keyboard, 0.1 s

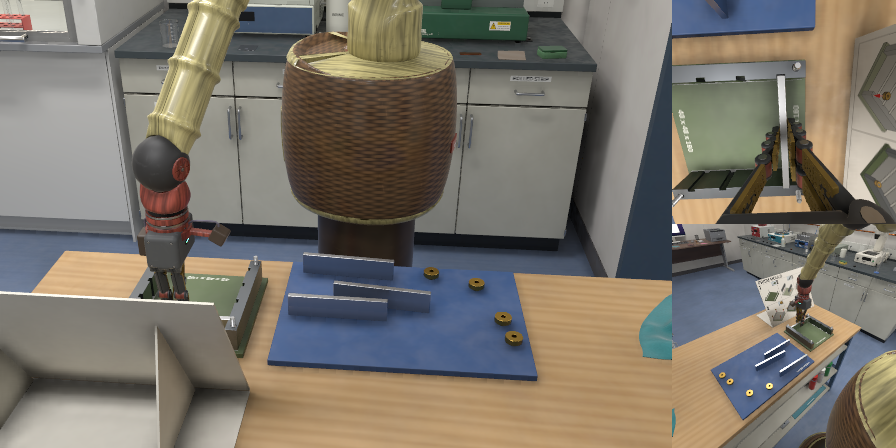R -252 708 974, 0 100 0, -9 0 -100, 10. Base. Camera 749, 0 48 88, 100 0 0

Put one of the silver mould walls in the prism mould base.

> z14
